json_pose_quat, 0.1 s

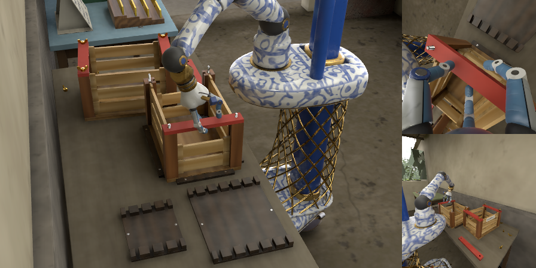R 415 348 994, -39 0 -92, 92 -1 -39, 62, tips 0 -39 147, 34 19 146, -34 20 147. Base. Camera 805 1665 1953, -22 -77 -59, -96 27 0
{"arm": {"position": [0.415, 0.348, 0.994], "rotation": [0.139, -0.697, -0.689, 0.144], "gripper": 0.062, "thumb": [0.000, -0.039, 0.147], "index": [0.034, 0.019, 0.146], "middle": [-0.034, 0.020, 0.147]}, "base": [0.000, 0.000, 0.000]}

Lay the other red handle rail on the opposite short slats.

{"arm": {"position": [0.415, 0.347, 1.011], "rotation": [0.140, -0.700, -0.686, 0.144], "gripper": 0.066, "thumb": [0.000, -0.040, 0.147], "index": [0.035, 0.020, 0.146], "middle": [-0.036, 0.021, 0.147]}}
